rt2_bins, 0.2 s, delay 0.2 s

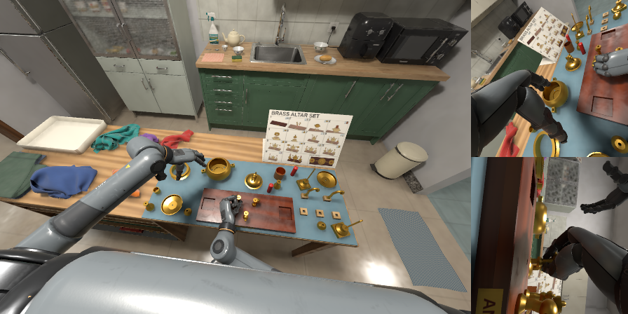R 399 29 85, 72 -55 -42, 69 65 31, 0, tips 17 34 123, 24 55 124, 6 45 64, -14 43 56. L 455 233 215, 1 0 -100, -70 71 0, 96, tips 17 13 122, 29 -106 123, 6 -107 125, -18 -107 121. Base. Camera 124 8 773, 60 7 -80, 11 -99 0

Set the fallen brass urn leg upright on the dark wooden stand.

0 127 128 126 128 127 127 255 128 128 128 128 128 128 128 128 128 128 128 128 128 128 128 128 128 128 0 128 128 128 128 128 128 128 128 128 128 128 128 128 128 128
